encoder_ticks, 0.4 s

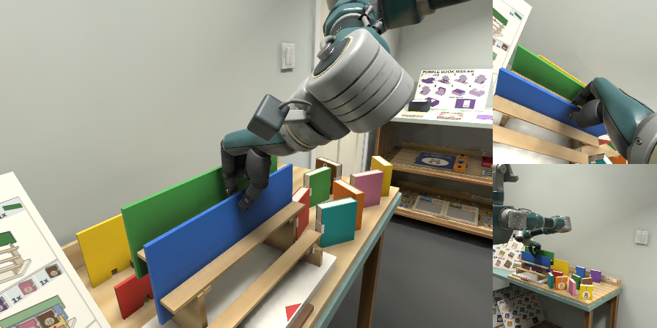R joints 86 12 -113 121 28 -99 123, 456 70 192, 27 -1 -96, 96 -11 27, 0, tips 16 36 124, 17 55 126, 7 45 63, -10 43 56, -22 42 51. Torso joints 787. Base. Camera 219 344 373, 59 -74 -34, -79 -61 -5
3023,2187,766,3422,2368,917,3443,0,16,36,124,17,55,126,7,45,63,-10,43,56,-22,42,51,787,0,0,2048

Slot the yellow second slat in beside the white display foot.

3035,2191,783,3432,2383,909,3433,9,16,29,124,16,63,125,7,44,69,-10,40,61,-21,40,56,788,0,0,2048
